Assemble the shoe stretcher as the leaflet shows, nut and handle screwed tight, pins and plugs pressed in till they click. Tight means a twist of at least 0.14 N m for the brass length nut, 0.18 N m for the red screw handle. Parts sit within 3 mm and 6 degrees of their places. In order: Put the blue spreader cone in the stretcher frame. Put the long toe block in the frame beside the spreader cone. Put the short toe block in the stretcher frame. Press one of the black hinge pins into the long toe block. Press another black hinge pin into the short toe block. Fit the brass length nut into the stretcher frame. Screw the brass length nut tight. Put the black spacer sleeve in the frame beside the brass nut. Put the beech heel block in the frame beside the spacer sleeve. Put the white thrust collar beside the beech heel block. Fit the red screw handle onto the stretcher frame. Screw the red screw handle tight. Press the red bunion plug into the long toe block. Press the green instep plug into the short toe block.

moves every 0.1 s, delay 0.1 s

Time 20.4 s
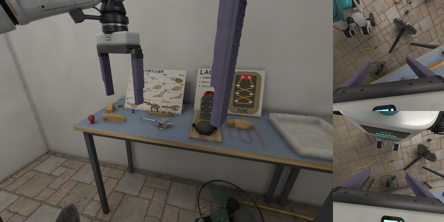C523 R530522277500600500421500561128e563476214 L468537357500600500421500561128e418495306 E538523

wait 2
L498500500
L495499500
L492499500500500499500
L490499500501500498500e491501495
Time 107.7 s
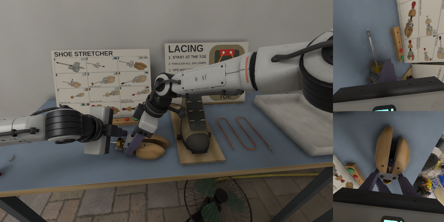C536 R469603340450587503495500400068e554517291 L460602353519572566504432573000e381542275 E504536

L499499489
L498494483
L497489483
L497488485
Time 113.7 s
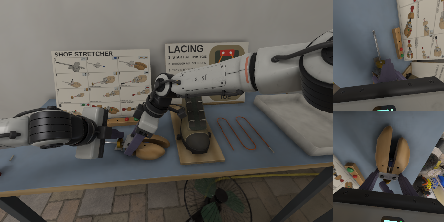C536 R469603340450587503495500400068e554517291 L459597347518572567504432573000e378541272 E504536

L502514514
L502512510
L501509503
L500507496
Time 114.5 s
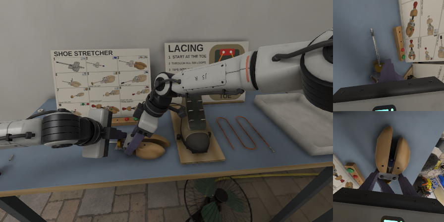C536 R468603339450587503495500400068e554516291 L460601349519572567504431573000e379542274 E504536

L497490494
L499494503
L501502512
L503511516
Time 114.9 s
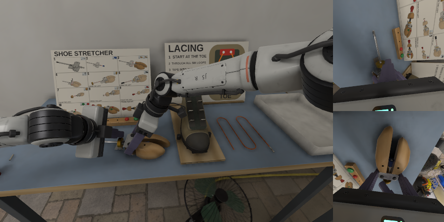C536 R469603340450587503495500400068e554516291 L459597347519572567503432573000e378540272 E504536

L502514515
L502513511
L501510503
L500506495
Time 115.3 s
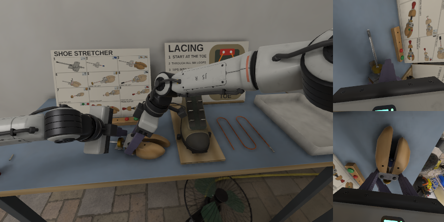C536 R469603340450587503495500400068e554516291 L460602353519572566504432573000e381542275 E504536

L498498489
L497493484
L497488484
L498488484
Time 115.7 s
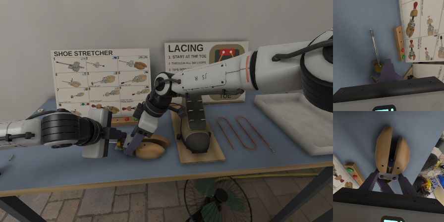C536 R468603339450587503495500400068e554516291 L460601349519572567504431573000e379542274 E504536

L498489493
L499494502
L501502512
L503511516e507500509
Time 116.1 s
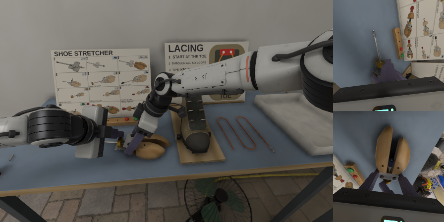C536 R469603340450587503495500400068e554516291 L459596346518572567504432573000e378541272 E504536

L502514515
L502512511
L501510503
L500507495
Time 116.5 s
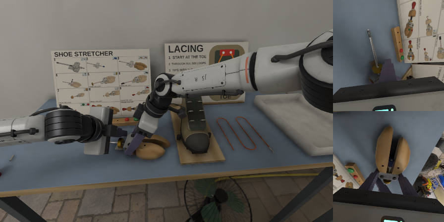C536 R469603340450587503495500400068e554517291 L460602352519572566504432573000e381542275 E504536

L499499489
L498494484
L497488484
L497488483
